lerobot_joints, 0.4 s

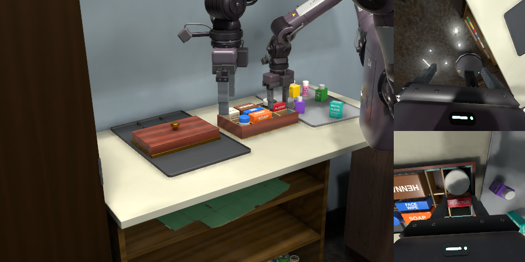R joints -7 127 -22 111 -48 24 -16, 360 -491 68, 0 0 -100, -75 -66 0, 58. L joints 159 27 -140 96 -81 55 135, 463 228 330, 0 0 -100, 0 -100 0, 110. Torso joints 703. Base. Camera 345 1234 682, 17 -91 -39, -99 -17 -4
{"right_j1.pos": -7.5, "right_j2.pos": 126.7, "right_j3.pos": -22.2, "right_j4.pos": 111.3, "right_j5.pos": -48.5, "right_j6.pos": 23.5, "right_j7.pos": -16.0, "right_grip.pos": 52, "left_j1.pos": 158.8, "left_j2.pos": 27.3, "left_j3.pos": -140.4, "left_j4.pos": 95.8, "left_j5.pos": -80.8, "left_j6.pos": 55.4, "left_j7.pos": 135.3, "left_grip.pos": 100, "t1.pos": 702.7, "forward.pos": 0.0, "left.pos": 0.0, "turn_left.pos": 0.0}

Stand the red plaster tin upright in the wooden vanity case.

{"right_j1.pos": -7.6, "right_j2.pos": 126.6, "right_j3.pos": -22.2, "right_j4.pos": 111.2, "right_j5.pos": -48.4, "right_j6.pos": 23.5, "right_j7.pos": -16.0, "right_grip.pos": 57, "left_j1.pos": 158.8, "left_j2.pos": 27.3, "left_j3.pos": -140.4, "left_j4.pos": 95.7, "left_j5.pos": -80.8, "left_j6.pos": 55.4, "left_j7.pos": 135.3, "left_grip.pos": 100, "t1.pos": 702.7, "forward.pos": 0.1, "left.pos": 0.0, "turn_left.pos": 0.0}
